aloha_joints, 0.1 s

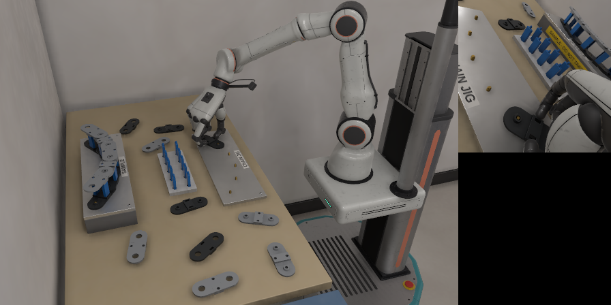R joints 35 6 114 27 63 -110, 527 -165 8, 0 1 -100, 84 55 0, 22, tips 23 37 154, 24 97 156, 9 64 89, -14 60 80, -31 60 72. Torso joints 354. Base. Camera 809 1116 828, -22 -81 -55, -96 27 0
[0.611, 0.103, 1.997, 0.472, 1.100, -1.925, 0.16, 0.023, 0.037, 0.154, 0.024, 0.097, 0.156, 0.009, 0.064, 0.089, -0.014, 0.060, 0.080, -0.031, 0.060, 0.072, 0.354, 0.000, 0.000, 0.000]

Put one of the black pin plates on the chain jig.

[0.612, 0.101, 2.000, 0.473, 1.099, -1.927, 0.17, 0.023, 0.036, 0.154, 0.024, 0.098, 0.156, 0.009, 0.063, 0.089, -0.015, 0.060, 0.080, -0.031, 0.060, 0.072, 0.354, 0.000, 0.000, 0.000]
